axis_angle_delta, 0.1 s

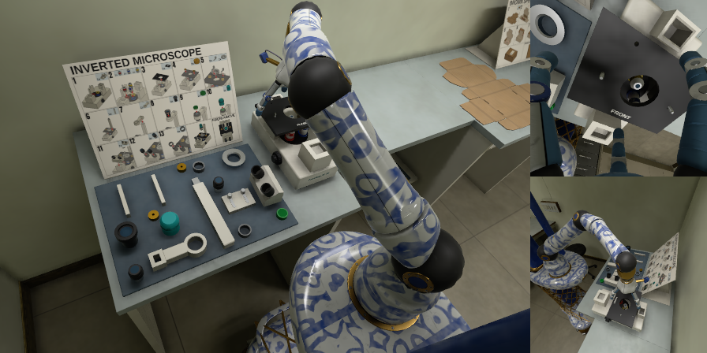R 602 -40 165, 0 1 -100, 2 -100 -1, 142, tips 0 -82 147, 71 41 146, -71 41 147. Base. Camera 11 409 754, 50 -37 -78, -44 -89 14

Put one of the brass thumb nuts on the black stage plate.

position: 0.0 0.0 1.4; rotation: 0.00 -0.24 0.97 2.1; gripper: 14.2; thumb: 0.0 0.6 0.0; index: -0.5 -0.3 0.0; middle: 0.5 -0.3 0.0
base: 0.0 0.0 0.0
